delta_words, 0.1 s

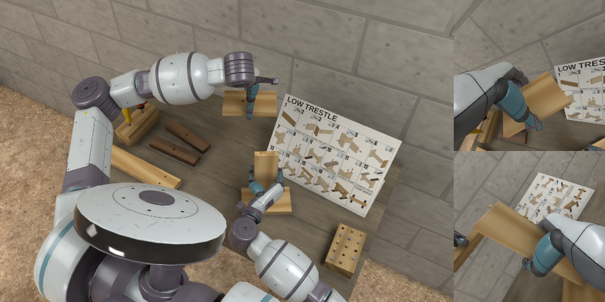R 75 1070 815, -18 1 98, 98 1 18, 25, tips 21 29 149, 30 82 151, 7 67 151. L 38 896 963, 1 100 0, -10 0 -100, 97, tips 22 2 155, 30 -116 155, 6 -116 154. Base. Camera 1222, -3 77 64, 100 4 0

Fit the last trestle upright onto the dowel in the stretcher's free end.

R right 0 tipaway 0 close 15t503543484i500483496m500490496 L right 8 up 24 near 43 ccw 1 close 15t502446497i499538498m501520499 B500500500
